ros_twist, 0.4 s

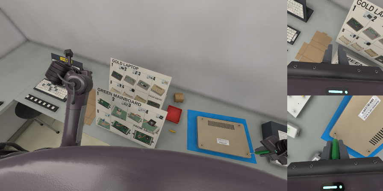R 255 -594 121, 0 0 -100, 85 53 0, 18. L 495 329 330, 56 6 -83, 10 -99 0, 14. Base. Camera 122 4 813, 52 5 -85, 9 -100 0

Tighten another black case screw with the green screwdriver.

right_twist: {linear: {x: 0.001, y: -0.002, z: 0.009}, angular: {x: 0.00, y: 0.00, z: 1.63}}
right_gripper: {position: 0.000}
left_twist: {linear: {x: -0.001, y: 0.001, z: 0.000}, angular: {x: 0.00, y: 0.00, z: 0.00}}
left_gripper: {position: 0.014}
cmd_vel: {linear: {x: 0.000, y: 0.000}, angular: {z: 0.000}}
